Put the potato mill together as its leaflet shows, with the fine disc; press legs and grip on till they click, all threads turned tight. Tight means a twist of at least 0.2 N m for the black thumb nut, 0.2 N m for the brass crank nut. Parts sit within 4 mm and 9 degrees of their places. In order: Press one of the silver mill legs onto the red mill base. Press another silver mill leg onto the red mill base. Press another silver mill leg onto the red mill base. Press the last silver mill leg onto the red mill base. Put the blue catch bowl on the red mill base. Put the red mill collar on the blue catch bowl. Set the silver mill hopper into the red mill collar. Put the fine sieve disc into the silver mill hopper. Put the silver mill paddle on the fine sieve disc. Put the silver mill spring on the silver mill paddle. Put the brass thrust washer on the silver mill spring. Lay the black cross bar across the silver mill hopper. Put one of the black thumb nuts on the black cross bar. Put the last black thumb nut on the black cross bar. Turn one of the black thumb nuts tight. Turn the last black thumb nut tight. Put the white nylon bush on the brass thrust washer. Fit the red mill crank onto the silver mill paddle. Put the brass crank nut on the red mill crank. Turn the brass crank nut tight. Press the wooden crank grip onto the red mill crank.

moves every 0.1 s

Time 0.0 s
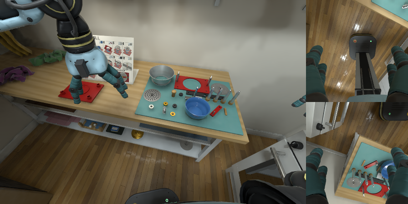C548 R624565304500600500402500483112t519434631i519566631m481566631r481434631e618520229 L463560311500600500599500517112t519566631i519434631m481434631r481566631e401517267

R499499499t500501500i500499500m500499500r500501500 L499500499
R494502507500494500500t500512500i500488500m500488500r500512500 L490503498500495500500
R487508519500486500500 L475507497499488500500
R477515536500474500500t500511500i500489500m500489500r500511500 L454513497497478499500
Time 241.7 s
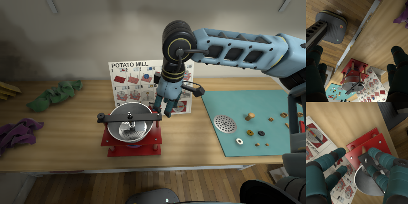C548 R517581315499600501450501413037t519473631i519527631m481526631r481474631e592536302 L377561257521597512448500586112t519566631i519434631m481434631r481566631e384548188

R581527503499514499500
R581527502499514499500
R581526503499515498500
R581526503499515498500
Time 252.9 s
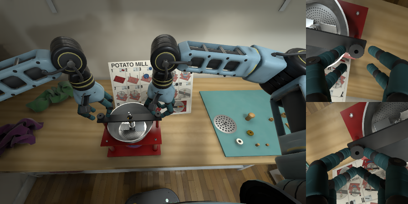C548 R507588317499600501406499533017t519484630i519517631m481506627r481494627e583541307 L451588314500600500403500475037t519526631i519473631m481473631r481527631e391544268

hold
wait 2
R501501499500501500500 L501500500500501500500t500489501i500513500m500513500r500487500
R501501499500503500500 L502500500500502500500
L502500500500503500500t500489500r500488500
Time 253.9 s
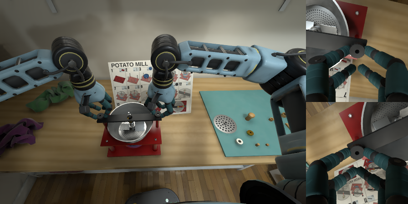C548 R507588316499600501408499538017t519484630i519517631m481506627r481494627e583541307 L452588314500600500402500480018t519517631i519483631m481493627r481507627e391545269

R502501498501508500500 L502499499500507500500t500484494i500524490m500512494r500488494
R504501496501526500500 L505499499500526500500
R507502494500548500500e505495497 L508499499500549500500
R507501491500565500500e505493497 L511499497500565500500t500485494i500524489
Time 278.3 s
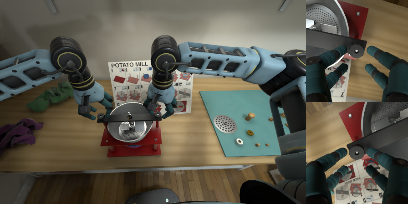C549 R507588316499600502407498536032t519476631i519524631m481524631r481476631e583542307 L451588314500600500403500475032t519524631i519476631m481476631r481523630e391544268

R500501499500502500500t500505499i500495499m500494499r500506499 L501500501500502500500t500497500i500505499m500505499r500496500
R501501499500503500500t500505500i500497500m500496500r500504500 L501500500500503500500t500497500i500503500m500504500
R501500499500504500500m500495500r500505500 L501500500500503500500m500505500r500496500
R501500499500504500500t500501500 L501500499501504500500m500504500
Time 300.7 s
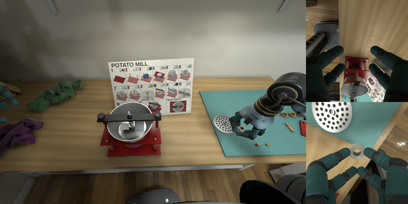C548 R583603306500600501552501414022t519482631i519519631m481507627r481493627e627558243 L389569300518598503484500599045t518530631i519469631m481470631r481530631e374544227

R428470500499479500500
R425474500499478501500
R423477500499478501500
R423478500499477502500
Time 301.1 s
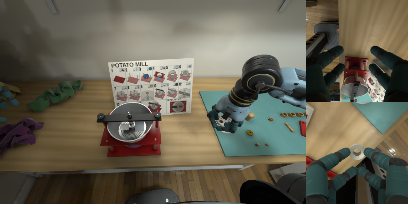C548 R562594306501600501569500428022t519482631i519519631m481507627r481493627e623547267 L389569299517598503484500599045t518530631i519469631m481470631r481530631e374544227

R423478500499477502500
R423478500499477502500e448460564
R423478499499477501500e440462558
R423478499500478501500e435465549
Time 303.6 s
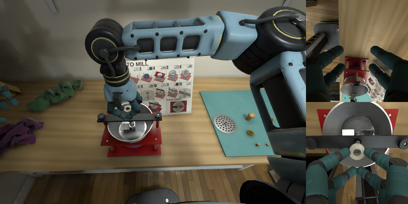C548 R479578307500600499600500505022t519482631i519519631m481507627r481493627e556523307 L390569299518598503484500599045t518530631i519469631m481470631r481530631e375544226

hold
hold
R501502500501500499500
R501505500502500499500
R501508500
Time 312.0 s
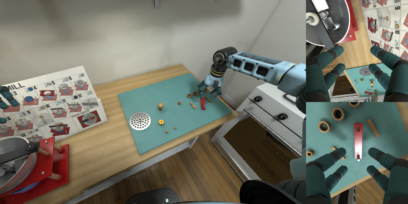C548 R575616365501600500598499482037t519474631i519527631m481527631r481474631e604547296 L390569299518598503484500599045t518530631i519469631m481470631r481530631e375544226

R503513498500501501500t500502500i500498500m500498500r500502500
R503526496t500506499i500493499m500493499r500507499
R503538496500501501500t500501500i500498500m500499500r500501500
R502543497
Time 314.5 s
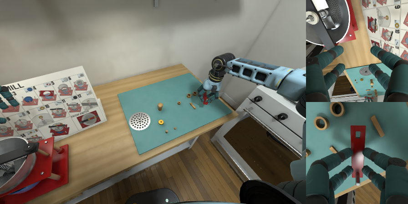C548 R572618363499600501599501486015t519486630i519517631m481517631r481485630e605550294 L389569299518598503484500599045t518530631i519469631m481470631r481530631e374544226

R461438479500479500500
R449450473499473500500
R440462468499468500500
R435470465499465500500
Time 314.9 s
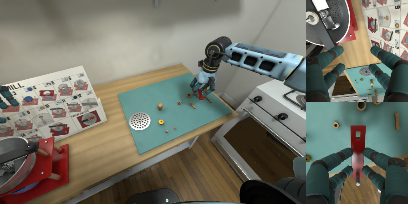C548 R555601354500600501598500518015t519486630i519517631m481517631r481485630e605543294 L389569299518598503484500599045t518530631i519469631m481470631r481530631e374544226

R433475463499464500500
R433476463499464500500
R432477463499464500500e471486519
R432476463499464500500e466484520
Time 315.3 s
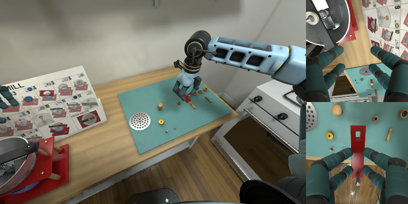C548 R532593341500600501582499557015t519486630i519517631m481517631r481485630e598539299 L389569299518598503484500599045t518530631i519469631m481470631r481530631e374544226

R432476463499463501500e462484520
R432476463499463501500t500528484i500457468m500458469
R433477462499463501500
R433477462499464500500
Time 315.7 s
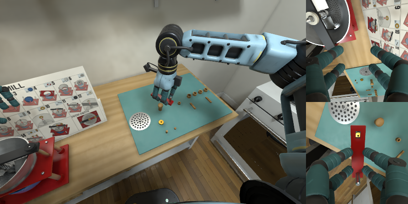C548 R512587330500600500555500583015t519486630i519517631m481516630r481485630e584534306 L389570299518598503484500599045t518530631i519469631m481470631r481530631e374544226

R433477463500464501500
R433477463500464501500
R435478464500465501500e440488504
R445481468500470501500e447489500
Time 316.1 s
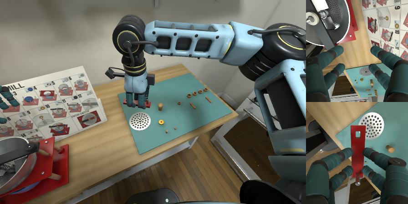C548 R486578317501600500511500599015t519486630i519517631m481516630r481485630e565530309 L390569299518598503484500599045t518530631i519469631m481470631r481530631e374544226

R459486475500477501500
R476491485500486501500
hold
hold
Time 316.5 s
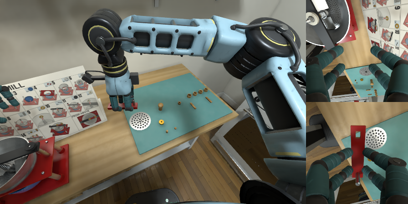C548 R478575312501600500495500600015t519486630i519517631m481516630r481485630e554527309 L390569299518598503484500599045t518530631i519469631m481470631r481530631e375544226

hold
hold
hold
B500506506
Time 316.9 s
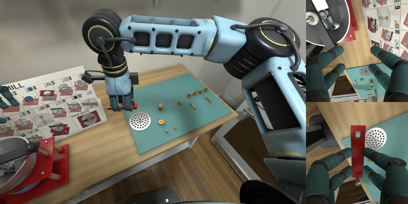C548 R477575312500600500495500600015t519486630i519517631m481516630r481485630e554527308 L390569299518598503484500599045t518530631i519469631m481470631r481530631e375544226

B500516517
B500528530
B500538540
Rt499527485 B499547549
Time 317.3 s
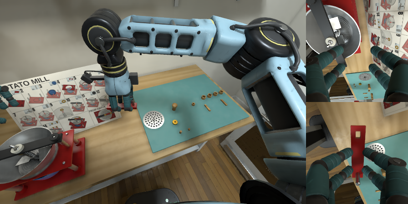C549 R477575312499600500495500600015t519486630i519517631m481516630r481485630e552527308 L389569299517598503484500599045t518530631i519469631m481470631r481530631e373544226

B498552555
B498555559
R502499497500500500500 B498555560
R503499498 B498554557
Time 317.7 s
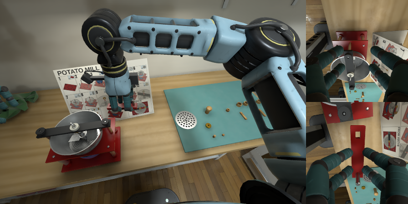C549 R478575312500600500495500600015t518486630i519517631m481516630r481485630e559527307 L390569299518598503483500599045t518530631i519469631m481470631r481530631e378544229

B499549552
B499541544
B499532534
B500521522
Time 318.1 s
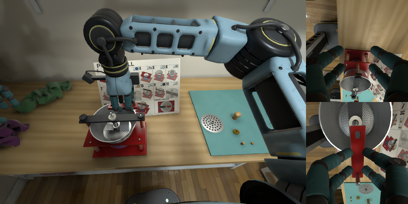C548 R478575312501600500495500600015t518486630i519517631m481516630r481485630e558528308 L391569299518598503484500599045t518530631i519469631m481470631r481530631e378544228

B500510511
hold
hold
hold
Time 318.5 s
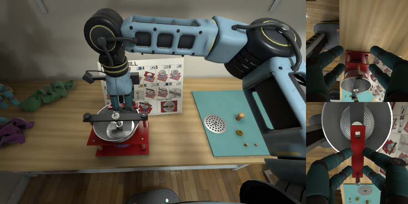C548 R478575312500600500495500600015t518486630i519517631m481516630r481485630e554528308 L390569299517598503484500599045t518530631i519469631m481470631r481530631e374543227

hold
hold
hold
hold
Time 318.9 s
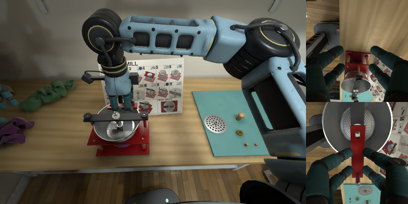C548 R478575312500600500495500600015t518486630i519517631m481516630r481485630e554528309 L390569299518598503483500599045t518530631i519469631m481470631r481530631e375544226

hold
R503504499501500500500
R502508498502499500500
R502511498
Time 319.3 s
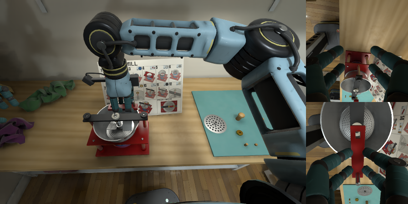C548 R478576312500600501494499600015t518486630i519517631m481516630r481485630e554528309 L390569299518598503484500599045t518530631i519469631m481470631r481530631e374544226

R502511498502499500500
R502509499501500500500
R502507499
R502506499
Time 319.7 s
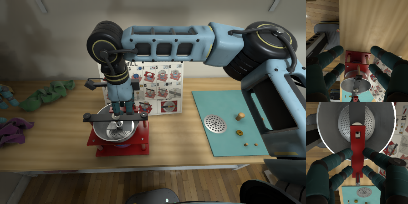C548 R478580312500600502494498600015t518486630i519517631m481516630r481485630e554529309 L390569299518598503483500599045t518530631i519469631m481470631r481530631e375544226

R502506499
R501506499
R501506499
R501506499
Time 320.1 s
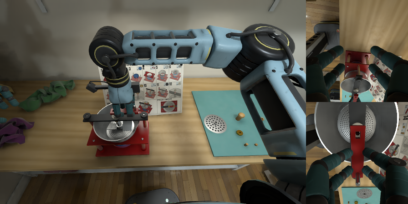C548 R478583312500600502494498600015t518486630i519517631m481516630r481485630e554530309 L390569299518598503484500599045t518530631i519469631m481470631r481530631e375544226

R502506499
R502505499
R502504499t500527486i500456467m500458468
R501504499
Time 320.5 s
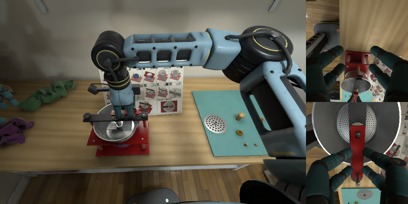C548 R478584312500600502494498600015t518486630i519517631m481516630r481485630e555531310 L390569299518598503484500599045t518530631i519469631m481470631r481530631e375544226

R501504499
hold
hold
hold
R501499499
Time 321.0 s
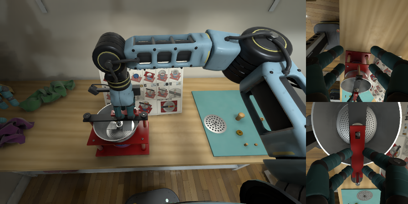C548 R478585312500600502494498600015t518486630i519517630m481516630r481485630e555532310 L390569299518598503484500599045t518530631i519469631m481470631r481530631e374544226

R501497499
hold
R500498499
hold
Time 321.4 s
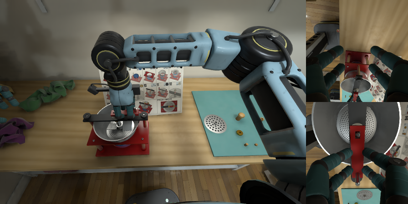C548 R478585312500600502494498600015t518486630i519516630m481516630r481485630e555531310 L390569299518598503484500599045t518530631i519469631m481470631r481530631e375544226

hold
R501500499
R501502499
hold
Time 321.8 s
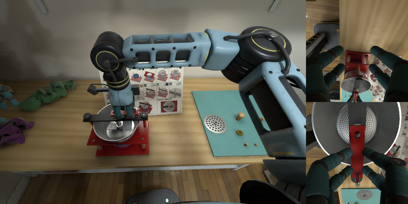C548 R478585312500600502494498600015t518486630i519516630m481516630r481485630e554531310 L390569299518598503484500599045t518530631i519469631m481470631r481530631e375544226

R501502499
R502501499
hold
hold
hold
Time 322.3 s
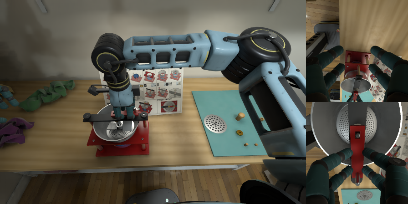C548 R478585312500600502494498600015t518486630i519516630m481516630r481485630e554532310 L390569299518598503484500599045t518530631i519469631m481470631r481530631e375544226

hold
hold
hold
R502499499
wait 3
R501501499
R501503499
R502504499
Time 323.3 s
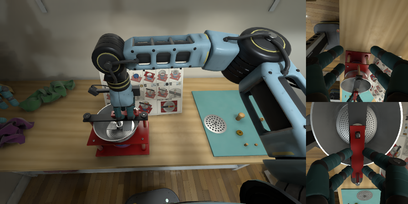C548 R478586312500600502494498600015t518486630i519516630m481516630r481485630e554532310 L390569299518598503484500599045t518530631i519469631m481470631r481530631e375544226

R502504499
R502503499
hold
hold
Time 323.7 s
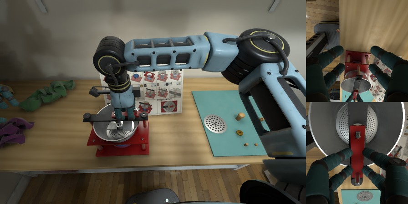C548 R478587312500600502494498600015t518486630i519516630m481516630r481485630e555532310 L390569299518598503484500599045t518530631i519469631m481470631r481530631e375544226

hold
R501499499t501524488i499460472m499461473r499538475
Rt500512496i500479491m500480491r500519492
R501498499t500499500i500501500m500501500r500499500
R501495499t499497500i500503500m500503500r500498500
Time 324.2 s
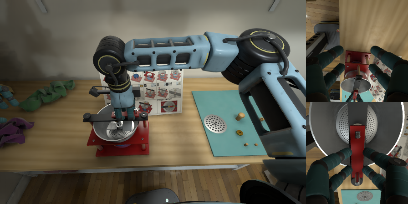C548 R478587312500600502494498600019t519484631i519518631m481518631r481483631e555532310 L390569299518598503484500599045t518530631i519469631m481470631r481530631e375544226

R501483499t500496500i500504500m500504500r500496500
R503469499500501500500t500489500i500510500m500510500r500490500
R511456499500508500500m500510500r500489500
R522454500500517500500i500506500m500506500r500492500
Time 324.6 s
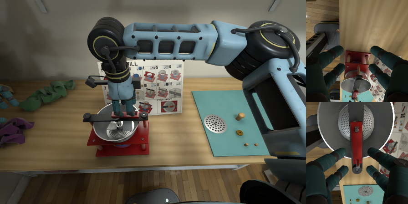C548 R480576312500600502499498600037t519474631i519527631m481527631r481474631e555529309 L390569299518598503484500599045t518530631i519469631m481470631r481530631e375544226

R538472501500530500500
R551497502500541500500r500499500e546493494
R560517503499548500500e555501493
R563525503499551500500
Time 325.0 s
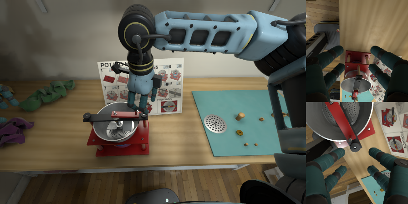C548 R496575313500600502545498589040t519472631i519528631m481528631r481472631e570525307 L390569299518598503484500599045t518530631i519469631m481470631r481530631e374544226

R563528502499551500500
R563529502499552499500
R563530502499552499500
R563530502499552500500
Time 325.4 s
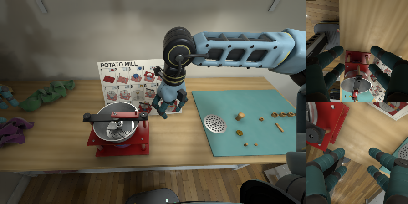C548 R515583314501600501584499554040t519472631i519528631m481528631r481472631e590530302 L389569299518598503484500599045t518530631i519469631m481470631r481530631e374544226

R563530502499551500500e552518469
R563530502499551500500e549519465
R563530502499551499500
R563529502500552499500
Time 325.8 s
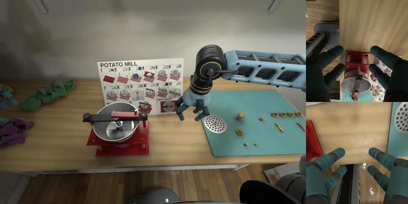C548 R536594316500600500600500496040t519472631i519528631m481528631r481472631e608537290 L389569299518598503484500599045t518530631i519469631m481470631r481530631e374544226

R562530502500552499500
R562530502500551499500
R563530501500551499500
R563530502500551499500
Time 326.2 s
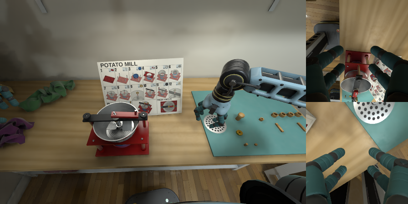C548 R559605317499600499575500433040t519472631i519528631m481528631r481472631e620546274 L389569299518598503484500599045t518530631i519469631m481470631r481530631e374544226

R563530502500552499500
R562530502500552499500
R562529502500552499500 L500500499
R563530501500551499500
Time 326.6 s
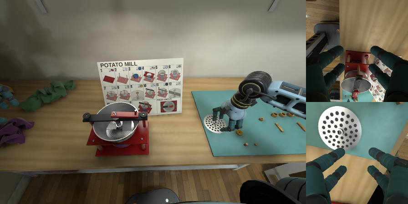C548 R580615319499600499522500403040t519472631i519528631m481528631r481472631e626552259 L389569299518598503484500599045t518530631i519469631m481470631r481530631e374544227

R563530502500551499500e504511469
R562529501500550499500e502510477
R553525501500544499500e501509483
R543520501500536499500
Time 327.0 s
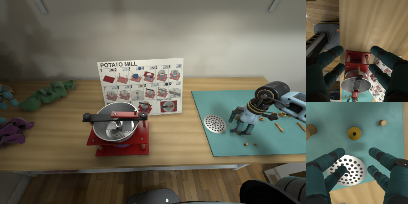C548 R598624320498600499472499404040t519472631i519528631m481528631r481472631e627555250 L389569299518598503484500599045t518530631i519469631m481470631r481530631e374544227

R527513500501522498500
hold
R504501499501503499500
hold
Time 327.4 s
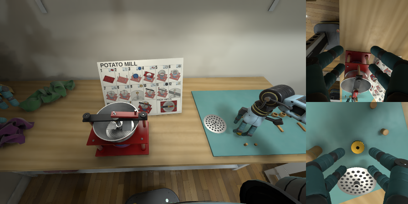C548 R605627320499600500454500411040t519472631i519528631m481528631r481472631e627556248 L389569299518598503484500599045t518530631i519469631m481470631r481530631e374544227

hold
R498509500
R496518500500500499500
R496522500
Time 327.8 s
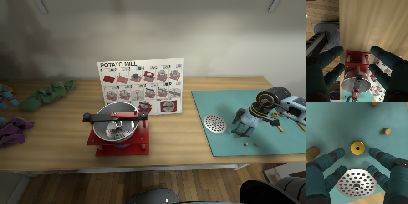C548 R604631321500600500454500411040t519472631i519528631m481528631r481472631e627555250 L389569299518598503484500599045t518530631i519469631m481470631r481530631e374544227

R498518499
R499511499500500500500
hold
hold
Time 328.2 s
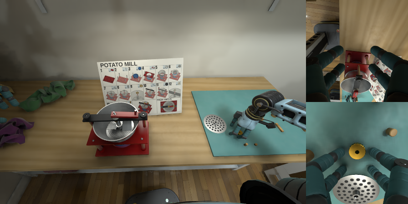C548 R604634321500600500454500411040t519472631i519528631m481528631r481472631e627555252 L389569299518598503484500599045t518530631i519469631m481470631r481530631e374544227

hold
hold
hold
hold
R499499500
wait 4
R501500498
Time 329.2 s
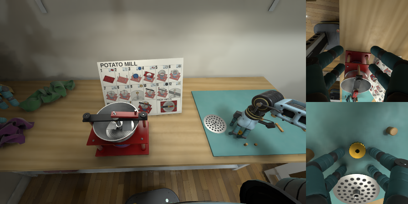C548 R604634321500600500454500411040t519472631i519528631m481528631r481472631e627555252 L389569299518598503484500599045t518530631i519469631m481470631r481530631e374544227

hold
hold
hold
R501499499500499500500t500506500i500494500m500495500r500506500
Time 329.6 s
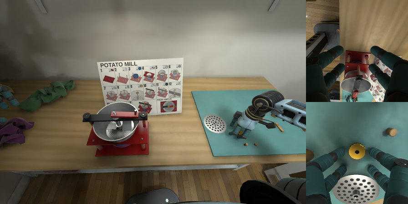C548 R604634321500600500454500411039t519472631i519528631m481527631r481472631e627555252 L389569299518598503484500599045t518530631i519469631m481470631r481530631e374544227

R501499499500498500500t500512500i500488500m500489500r500512500
R501499499500497500500m500489500r500512500
R500499498500496500500t500502500i500498500m500498500r500502500
R500499498500496500500t500504498i500493497m500494498r500506497
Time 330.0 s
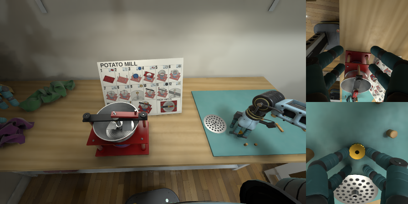C548 R604634320500600500457500410025t519480631i519521631m481519631r481482631e627555251 L389569299518598503484500599045t518530631i519469631m481470631r481530631e374544227

R500499498500496500500t500509496i500484494m500487495r500513494
R500499499500497500500t500514494i500477490m500480491r500521491
R500499499500497500500m500484493r500516493
R499498499t500514495i500477491m500490496r500511496
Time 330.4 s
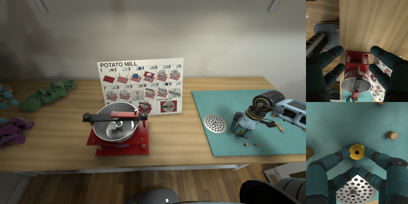C548 R604634320500600500460500408020t519482630i519518630m481507626r481495626e627555251 L389569299518598503484500599045t518530631i519469631m481470631r481530631e374544227

R499495499t500512497i500481493m500495499r500505499
R499482499t500507498i500487496m500501501r500499501
R498467499t500506499i500490497m500503502r500497502
R491449498500499500500r500497501
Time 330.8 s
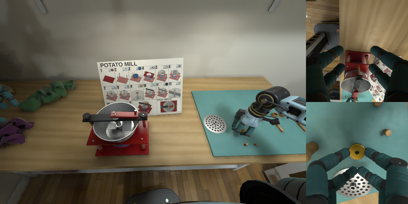C548 R604629320500600500461500408021t519482630i519519631m481508627r481493627e627555250 L389569299518598503484500599045t518530631i519469631m481470631r481530631e374544226

R482438498500498500500t500508498i500487496m500499500r500501500
R467435497500497500500t500510497i500484494m500496498r500503498
R454441497500496501500t500511496i500482493m500494497r500506497
R441453496499494501500t500512495i500480492m500493496r500507496
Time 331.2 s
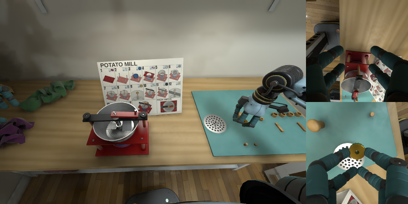C548 R592606320500600501464501407021t519482631i519519631m481507627r481494627e627554250 L389569299518598503484500599045t518530631i519469631m481470631r481530631e374544227

R432464496499494500500t500514495i500478491m500492496r500508496
R426472495499493500500t500514495i500477490m500491496r500509496
R424476495499493501500
R423478494499493501500e480475555
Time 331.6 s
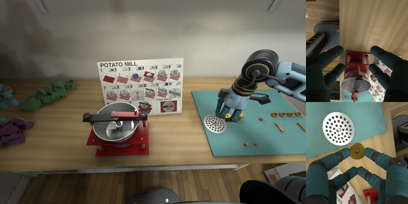C548 R570597318501600501471501404020t519483630i519519631m481507627r481495627e624549264 L389569299517598503484500599045t518530631i519469631m481470631r481530631e374544227

R423479494500493501500e473470557
R424479494500493501500e465466557
R424479494500493501500
R423479494500493501500
